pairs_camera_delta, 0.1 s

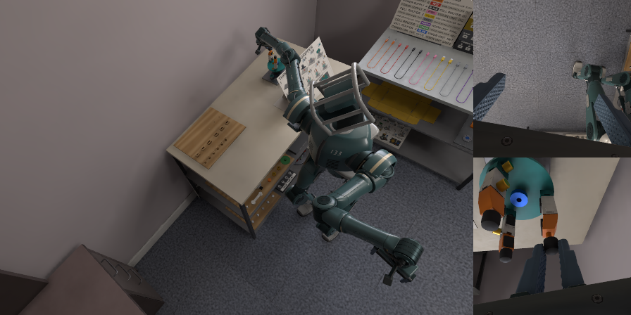R 210 -706 1925, 32 3 95, -90 -29 32, 17. L 524 373 1038, 15 50 85, -62 -63 48, 110. Base. Camera 1548, -15 -50 -85

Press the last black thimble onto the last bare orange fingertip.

R: position x=+7 y=-4 z=+3 rotation rx=+0.3 ry=+0.2 rz=+0.0 grip=-7 | L: position x=+0 y=+0 z=+0 | base forward=+0 left=+0 turn_left=+0.0
